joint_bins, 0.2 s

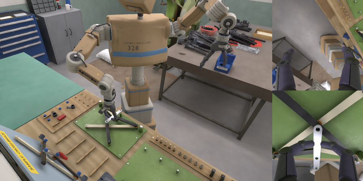R joints 77 35 -106 94 -67 -13 -71, 362 -269 58, 0 0 -100, -78 -62 0, 14, tips 0 -16 130, 0 14 131. L joints 142 14 -146 71 -75 58 -141, 446 309 445, 0 0 -100, 0 -100 0, 126, tips 0 75 146, 0 -74 147. Torso joints 606. Base. Camera 1147 -311 900, -76 20 -61, 24 97 3

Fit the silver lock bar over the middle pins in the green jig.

128 128 128 125 129 131 126 0 128 128 128 128 128 128 128 128 128 128 128 128 128 255 128 128 128 128 128 128 128 128 128 128
